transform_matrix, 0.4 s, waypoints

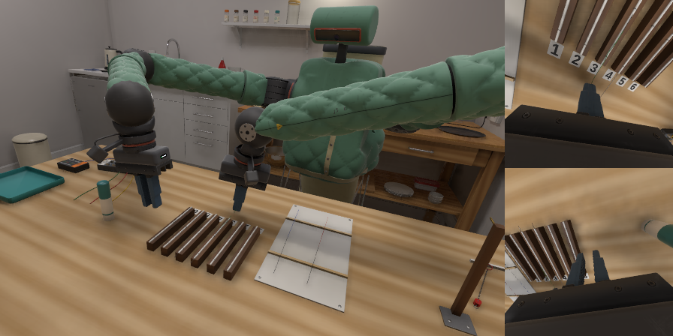R 804 -172 71, -2 14 -99, 15 -98 -14, 16. L 650 -45 32, 0 -17 -99, 40 -90 15, 0. Camera 1138 262 382, -80 -45 -39, -51 86 7
right matrix: 0.988 0.154 -0.022 0.804 0.156 -0.978 0.141 -0.172 0.000 -0.143 -0.990 0.071; gripper: 0.016
left matrix: 0.916 0.401 -0.004 0.650 0.395 -0.904 -0.165 -0.045 -0.070 0.150 -0.986 0.032; gripper: 0.000

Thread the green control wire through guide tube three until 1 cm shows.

right matrix: 0.988 0.154 -0.022 0.795 0.155 -0.978 0.141 -0.174 0.000 -0.142 -0.990 0.070
left matrix: 0.916 0.400 -0.002 0.646 0.395 -0.904 -0.165 -0.046 -0.068 0.151 -0.986 0.032
